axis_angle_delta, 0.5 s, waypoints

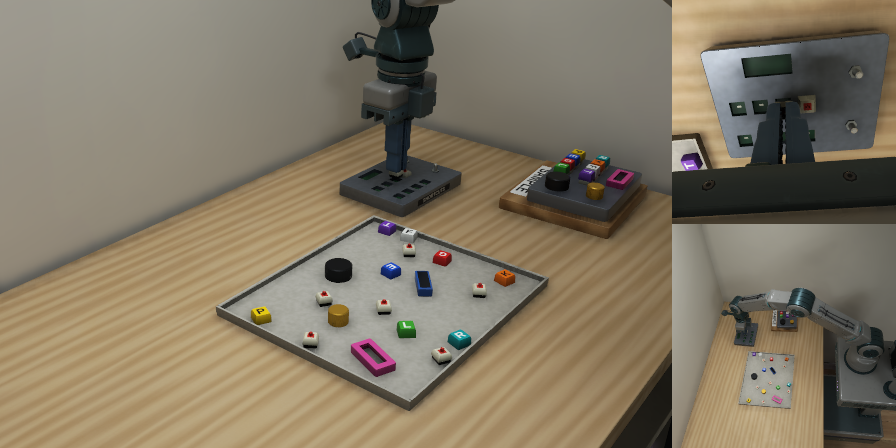R 674 -131 867, -1 0 -100, -3 -100 0, 3. Base. Camera 81 780 1318, 54 -71 -45, -79 -62 2

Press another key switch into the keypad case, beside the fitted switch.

position: -0.1 0.0 -1.2; rotation: 0.04 -0.82 -0.57 0.4; gripper: 0.0
base: 0.0 0.0 0.0
